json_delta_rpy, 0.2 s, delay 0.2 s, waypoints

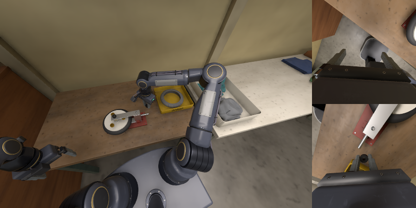R 444 -129 935, 0 0 -100, 87 50 0, 24. L 252 338 992, 0 0 -100, 36 -93 0, 110. Base. Camera 40 -28 1508, 55 -23 -80, -38 -92 0

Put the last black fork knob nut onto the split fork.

{"right": {"position": {"x": -5.3, "y": 40.5, "z": 35.4}, "rotation": {"roll": -0.1, "pitch": 0.1, "yaw": 50.1}, "grip": 0.00}, "left": {"position": {"x": 0.0, "y": 0.6, "z": -0.6}, "rotation": {"roll": -0.1, "pitch": 0.0, "yaw": 0.0}}, "base": {"forward": -0.1, "left": -0.3, "turn_left": 0.0}}
